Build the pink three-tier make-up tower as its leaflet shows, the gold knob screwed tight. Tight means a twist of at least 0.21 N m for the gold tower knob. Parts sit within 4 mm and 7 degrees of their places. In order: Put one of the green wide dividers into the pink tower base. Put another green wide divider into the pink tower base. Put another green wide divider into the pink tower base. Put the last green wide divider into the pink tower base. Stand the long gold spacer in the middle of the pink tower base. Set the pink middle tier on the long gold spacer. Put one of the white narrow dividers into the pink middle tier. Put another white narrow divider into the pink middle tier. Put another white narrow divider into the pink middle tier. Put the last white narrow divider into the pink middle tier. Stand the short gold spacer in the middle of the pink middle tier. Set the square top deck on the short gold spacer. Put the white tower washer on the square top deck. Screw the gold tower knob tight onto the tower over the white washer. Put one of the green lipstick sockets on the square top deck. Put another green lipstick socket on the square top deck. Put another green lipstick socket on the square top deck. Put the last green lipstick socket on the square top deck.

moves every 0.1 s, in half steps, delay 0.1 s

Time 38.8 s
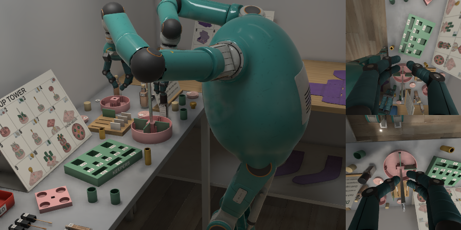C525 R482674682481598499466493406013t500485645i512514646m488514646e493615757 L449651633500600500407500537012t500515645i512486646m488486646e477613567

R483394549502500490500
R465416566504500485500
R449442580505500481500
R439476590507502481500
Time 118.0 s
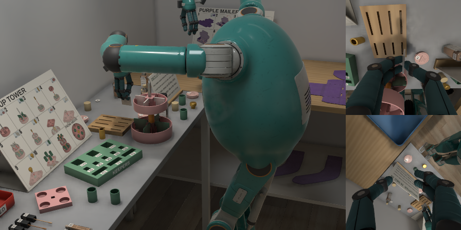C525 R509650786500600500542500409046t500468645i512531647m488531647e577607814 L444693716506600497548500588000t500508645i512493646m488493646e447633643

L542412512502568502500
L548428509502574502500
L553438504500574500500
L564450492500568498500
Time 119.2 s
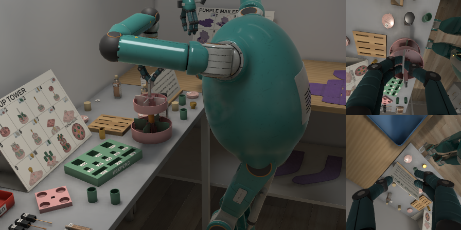C525 R509650786500600500542500409046t500468645i512531647m488531647e577607814 L472672700497600494595501468000t500508645i512493646m488493646e447620634

L503504491
L502502498500502500500
hold
hold
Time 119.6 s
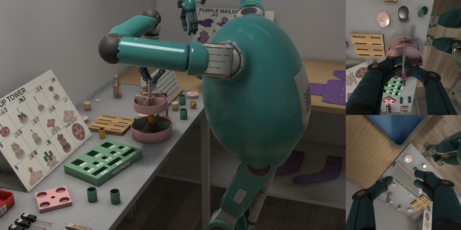C525 R509650786500600500542500409046t500468645i512531647m488531647e577607814 L472673697497600494593500463000t500508645i512493646m488493646e446621632

hold
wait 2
L502502500501500504500
L502504500501500506500
L504506499501500506500
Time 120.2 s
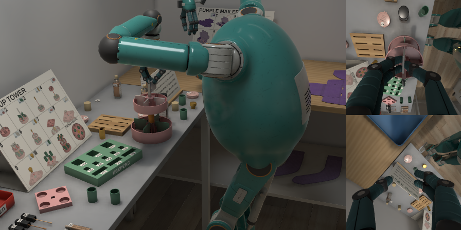C525 R509650786500600500542500409046t500468645i512531647m488531647e577607814 L473673697496600494593502463000t500508645i512493646m488493646e446621632

L504504499501500506500
L502504500501500506500
L502506500501500506500
L502510498
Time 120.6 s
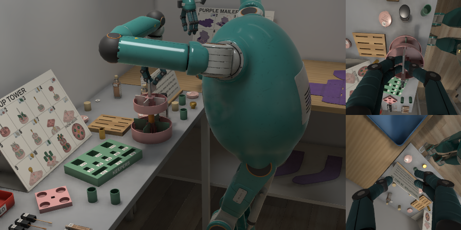C525 R509650786500600500542500409046t500468645i512531647m488531647e577607814 L473674697491599495593506463000t500508645i512493646m488493646e447620633

L500510498
L500512498
L500512498
L500512500i500519489
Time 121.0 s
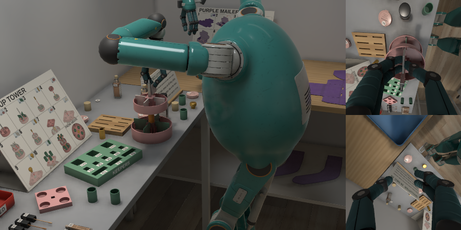C525 R509650786500600500542500409046t500468645i512531647m488531647e577607814 L473676697490599495593507463000t500508645i512493646m488493646e446621633

L500510500
L500510500
L500510500
L500512500
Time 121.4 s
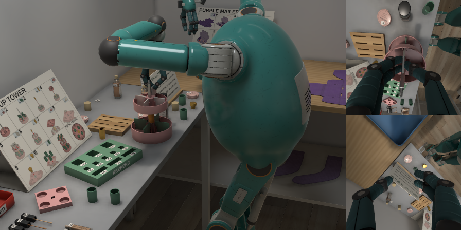C525 R509650786500600500542500409046t500468645i512531647m488531647e577607814 L473679697491599495593507463000t500508645i512493646m488493646e446623632

L500512500
L500510500
L500510500
L500510498
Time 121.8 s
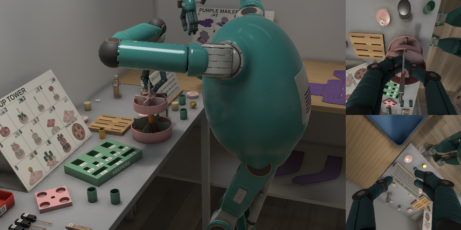C525 R509650786500600500542500409046t500468645i512531647m488531647e577607814 L473681697491599495593507463000t500508645i512493646m488493646e446624633

L500512498
L500512500
L500510500
L500510500
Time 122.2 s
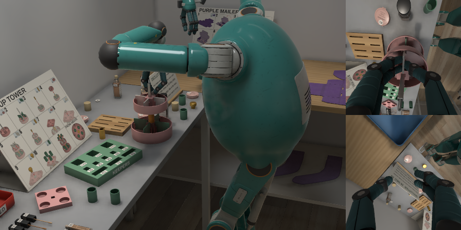C525 R509650786500600500542500409046t500468645i512531647m488531647e577607814 L473683697491599495593507463000t500508645i512493646m488493646e446626632

L500510500
L500510500
L500508500
hold
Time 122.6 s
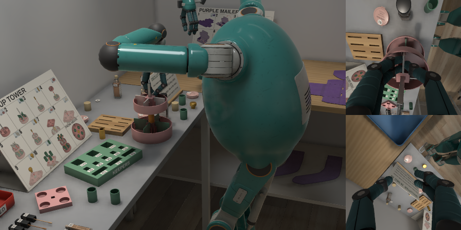C525 R509650786500600500542500409046t500468645i512531647m488531647e577607814 L473686697491599495593507463000t500508645i512493646m488493646e446627632

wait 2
Lt500488494i500510496m500510496
Lt500501500i500501500m500501500
Lt500502500i500499500m500499500
Lt500502500i500497500m500497500
Lt500502499i500496499m500496499
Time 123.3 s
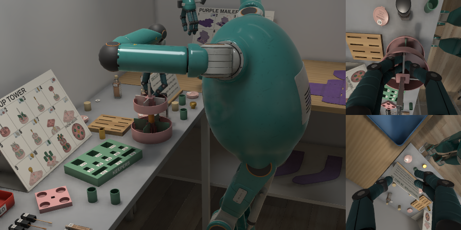C525 R509650786500600500542500409046t500468645i512531647m488531647e577607814 L473686697491599495593507463001t500511645i512492646m488492647e446628632

Lt500507500i500491500m500490500
Lt500516500i500484500m500483500
Lt500514501i500486501
Lm500490500
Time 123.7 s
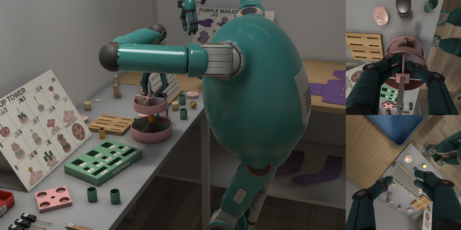C525 R509650786500600500542500409046t500468645i512531647m488531647e577607814 L473686697491599495593507463016t500517645i512484646m488484646e446628632

Lt500504500
Li500498500
Lt500501500
hold
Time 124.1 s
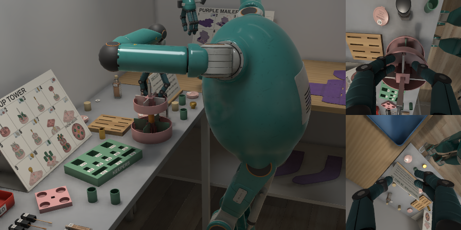C525 R509650786500600500542500409046t500468645i512531647m488531647e577607814 L473686697491599495593507463035t500527645i512475646m488474647e446627632

hold
L500488500
L500468500
L489452506502498500500
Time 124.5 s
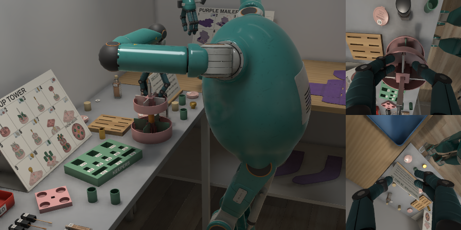C525 R509650786500600500542500409046t500468645i512531647m488531647e577607814 L473685697491599495593507463036t500527645i512474646m488474647e446627632

L470446515504496499500
L443462523504494497500
L414486533508488497500
L398516532507480493500
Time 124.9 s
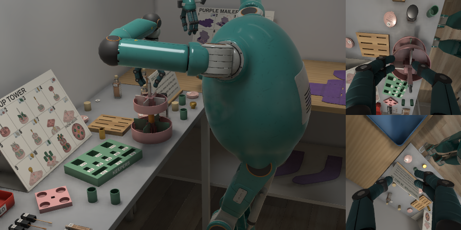C525 R509650786500600500542500409046t500468645i512531647m488531647e577607814 L469676699491600497593507465036t500527645i512474646m488474647e446622631

L392538520506470489500
L396552497504464487500
L399556473502462490500
L406560453501462492500
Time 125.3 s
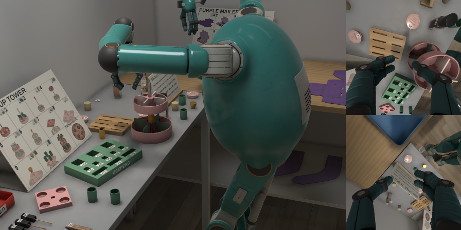C525 R509650786500600500542500409046t500468645i512531647m488531647e577607814 L445682704500600500599500486036t500527645i512474646m488474647e446628629

L417566444501466496500
L431572442500470502500
L445576446497476507500
L464568451497482507500e506520471
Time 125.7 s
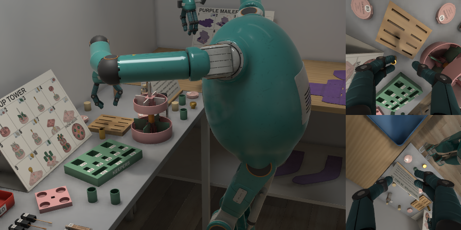C525 R509650786500600500542500409046t500468645i512531647m488531647e577607814 L427695693504600501599496511036t500527645i512474646m488474647e446636620

L482550460499488504500
L492526473
L498514488500498502500
L500504498
